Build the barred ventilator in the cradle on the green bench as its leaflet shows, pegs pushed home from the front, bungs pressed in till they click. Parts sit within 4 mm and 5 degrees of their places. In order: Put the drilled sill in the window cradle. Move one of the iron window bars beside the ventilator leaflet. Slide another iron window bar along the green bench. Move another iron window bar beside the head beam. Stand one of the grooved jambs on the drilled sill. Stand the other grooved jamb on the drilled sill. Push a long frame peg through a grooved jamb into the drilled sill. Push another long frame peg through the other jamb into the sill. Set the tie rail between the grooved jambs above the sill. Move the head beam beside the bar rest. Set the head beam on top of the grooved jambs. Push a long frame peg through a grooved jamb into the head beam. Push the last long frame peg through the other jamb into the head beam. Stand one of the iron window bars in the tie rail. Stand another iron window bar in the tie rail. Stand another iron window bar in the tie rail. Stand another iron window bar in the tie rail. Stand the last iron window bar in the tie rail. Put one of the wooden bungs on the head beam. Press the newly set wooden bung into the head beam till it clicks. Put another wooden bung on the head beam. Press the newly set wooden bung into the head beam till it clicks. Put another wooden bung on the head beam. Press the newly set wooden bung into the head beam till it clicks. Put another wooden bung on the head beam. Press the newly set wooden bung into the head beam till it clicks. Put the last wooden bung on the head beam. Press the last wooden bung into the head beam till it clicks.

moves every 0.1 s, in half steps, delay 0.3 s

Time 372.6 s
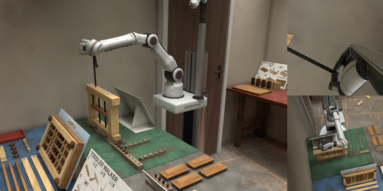C516 R408557736526515595404500526000t524551654i526578657m510564588r486561580l469559573e509535726

hold
R500500500
R500498500
hold
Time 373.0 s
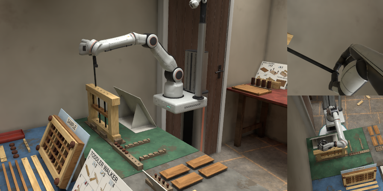C516 R408557736526515595404500527000t524551654i526578657m510564588r486561580l469559573e508536726

R502498500
R502498500
R500498500i502492495
hold
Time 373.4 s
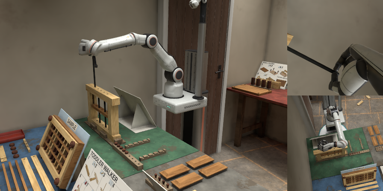C516 R407557736526515595404500527000t524551654i526578657m510564588r486561580l469559573e508536725

hold
hold
R502498504
R501498508
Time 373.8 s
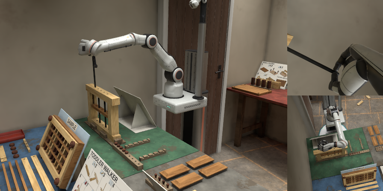C516 R407557735526515595404500527000t525551654i527578656m510564589r486561580l469559573e508537725

R501498510
R501496508
R501496508
R501498508
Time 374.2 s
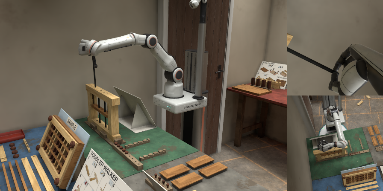C516 R407557737526515595404500527000t525551654i527578656m510564589r486561580l469559573e508536726

R501498508
R501498508
hold
hold
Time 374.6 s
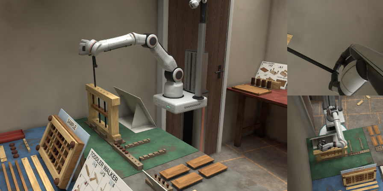C516 R407557738526515595404500527000t525551654i527578656m510564589r486561580l469559573e508536726

hold
hold
R502496500
R502498498
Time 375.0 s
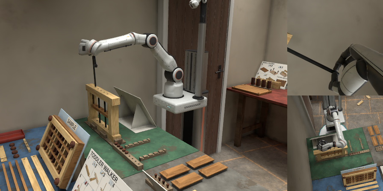C516 R407557738526515595404500527000t525551654i527578656m510564589r486561580l469559573e508535727

hold
R502500498
hold
R500500498
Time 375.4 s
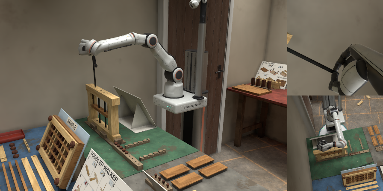C516 R407557738526515595404500527000t525551654i527578656m510564589r486561580l469559573e508536727

hold
R502502500
R502502502
R502504502
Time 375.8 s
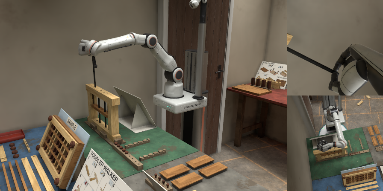C516 R406558737526515595404500527000t525551654i527578656m510564589r486561580l469559573e508536726

R502508502
hold
R502502500
hold
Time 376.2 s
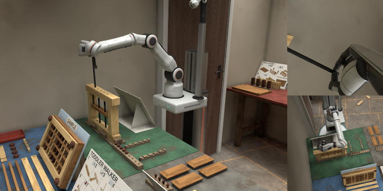C516 R406559737526515595404500527000t525551654i527577656m510564589r486561580l469559573e508536726

hold
hold
R511514491503500504500t501506497i500494497
R518534482507500507500t501505498i500495498
R514554486505500505500
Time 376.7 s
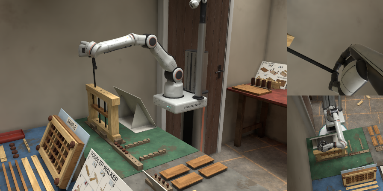C516 R406560737526515595404500527000t525551654i527577656m510564589r486561580l469559573e507536726

R506564497t501504499i501496498
R502578502
R502586502
R502580502t501504498m500500501
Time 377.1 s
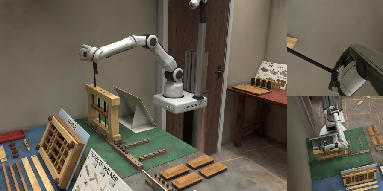C516 R409567734525513596404496526000t525551654i526578657m510564588r486561580l469559573e508537724

R502570502i500497498
R502560502
R502554502t500503498m500499501
R502560502r500499501
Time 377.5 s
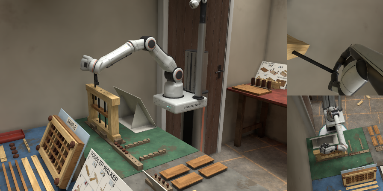C516 R409585734526512596404496526000t525550655i526578657m510564589r486561580l469559573e505541722

R502570500l501500501
R502572500
R502564500500500500500t500503499m499500501
R502554500i501497499
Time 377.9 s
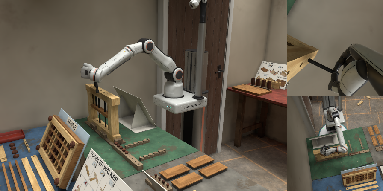C516 R409598735526512596404496527000t526550654i526578656m510563590r486561580l469559573e502545720

R500546500t499502500i500498500m500500501
R500532500t499501502i500500502m500499515r500497513l501496511
R502514502t499503501i500499501
Rt500504501i500499501
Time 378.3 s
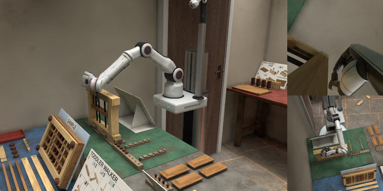C516 R409613734526512596404496527000t526553653i527575655m509563591r486560581l469559573e498551717

Rt500505500
R500490498500500500500t500497500i499506500
R498462486t500490500i499511499
R494442467496498500500
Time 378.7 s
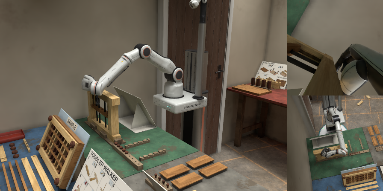C516 R409617734526512596404496527000t525556655i527575657m509562605r486557593l470555584e497553716

R490454436484490496500t500495500i499505500
R488484416475484493500
R489510408473482493500
R491530408471480492500
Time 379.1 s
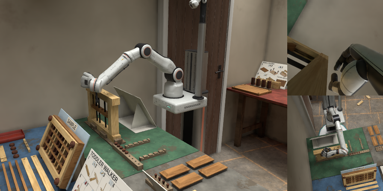C516 R408610730525513596404496526004t525548655i526585657m509562606r486557594l470555584e498551716

R495544409469478492500
R500548413469478492500
R504552416468480494500
R506556418468480494500
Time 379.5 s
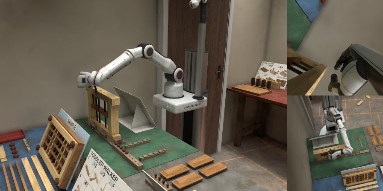C516 R404613710515531594401506514006t525547655i525586657m509562606r486557594l470555584e502552711

R508558420469482492500
R509560423469482492500
R511562423470482494500
R513564423470482494500
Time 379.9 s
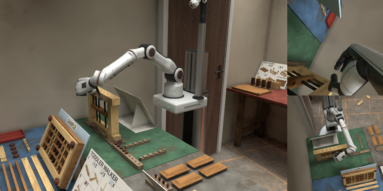C516 R404625691504550587401513497006t525547655i525586657m509562606r486557594l470555584e504553708

R513564423470484494500
R513564425470484494500
R513566425473484493500
R513566427473484493500
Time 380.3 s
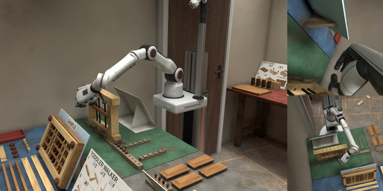C516 R406640672497566575403517481006t525547655i525586657m509562606r486557594l470555584e506554705

R513566425470484494500
R513564429472486495500
R513566427473486493500
R513568427470484494500
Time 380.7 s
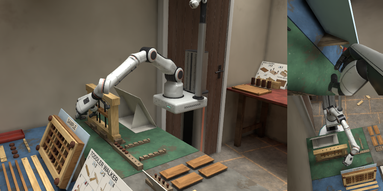C516 R408655654493579561407517467006t525547655i525586657m509562606r486557594l470555584e506557702

R511566427470484494500
R509564427470484494500
R503564424468484496500
R501564426468484498500
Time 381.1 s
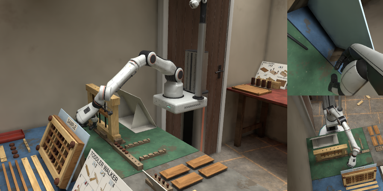C516 R411670637492589544412515454006t525547655i525586657m509562606r486557594l470555584e505563699

R500566434470486498500
R499566445474490499500
R498560468482494500500
R500548486488496501500
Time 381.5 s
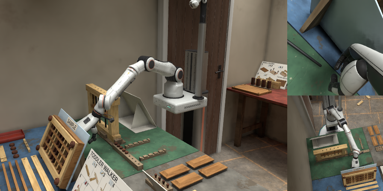C516 R412684619491597524419507442006t525547655i525586657m509562606r486557594l470555584e502572696

R500528496
hold
hold
hold
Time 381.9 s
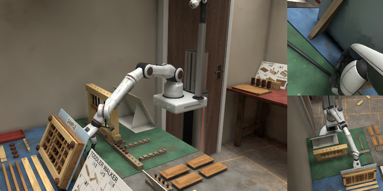C516 R412697609491599512423501436006t525547655i525586657m509562606r486557594l470555584e500583695

hold
hold
R500498504
hold
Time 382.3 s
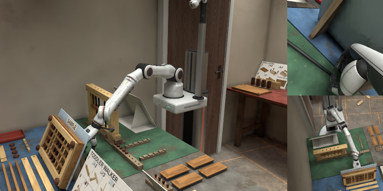C516 R411699609491599511423500436006t525547655i525586657m509562606r486557594l470555584e500583695

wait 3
R502502502
R502508502
R502510502
R502508502
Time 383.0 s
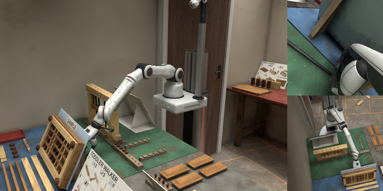C516 R411699609491599511423500436006t525547655i525586657m509562606r486557594l470555584e500583695

R502508502
R502508502
R502508502
R502506502
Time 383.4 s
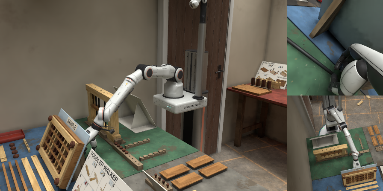C516 R412701609491599511423500436006t525547655i525586657m509562606r486557594l470555584e499585694

R500506504
R500506502498500502500
R500506502
R502498502500500500500
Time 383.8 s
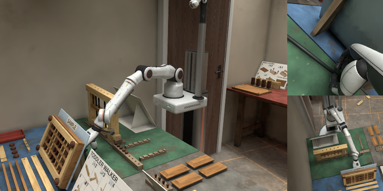C516 R412704609491599511423500436006t525547655i525586657m509562606r486557594l470555584e499587694

hold
Ri500501501
hold
hold
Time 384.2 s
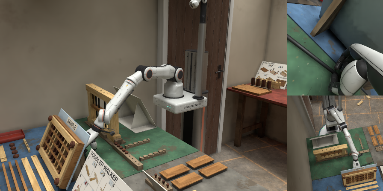C516 R412704609490599510423499436005t525547655i525585656m509562606r486557594l470555584e499587694

hold
Rt500502500i500499501
Rt500505500i500495500
R502500502t500505500
Rt500499500i501495500
Ri501495500
Ri500495500
Rt500503499i500499499m500500499r500500499
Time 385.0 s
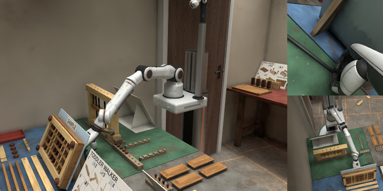C516 R412704609490599510423499436000t524552655i526581656m509562605r486557594l470555584e499587694

Rt500507498i500498498m500500496r500500496l500501497
Rt500505498i500499498m500499495l501500496
Ri500498499m500500495r500500496l501501496
R500500502m500500496r500501497l500501497
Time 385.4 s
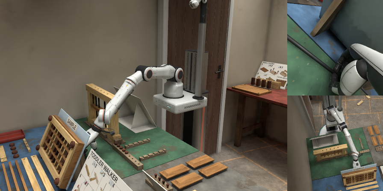C516 R412704609490599510423499436000t524549655i526578656m509562605r486557594l470555584e499587694

Rr500501497
hold
hold
hold
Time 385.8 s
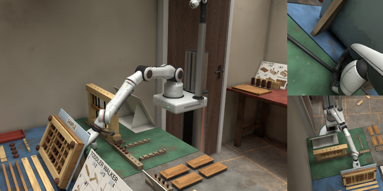C516 R412704609490599510423499436000t524551654i526578655m509562599r486558588l470556579e499587694

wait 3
R502464500505500509500
R504428498510498519500
R509400493511496528500
R513400494512496532500t501504499i501496499m500500498r499501498l500501499
R516400488510492533500t501505498i501495498m500501497l500501498
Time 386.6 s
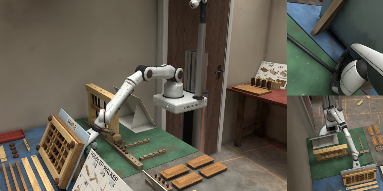C516 R412702609488599512423498436000t524551654i526579656m509562598r486558587l470556579e500585694

R518408488510488533500t501506498m500501497r500501497l501501498
R518414488508486533500t501507498i501494497m500501497r500501497l501501498
R518424486508484531500t501508497m500500497r500501497l500501498
R520430484508482531500i501492496m500500497r500501497l500501498
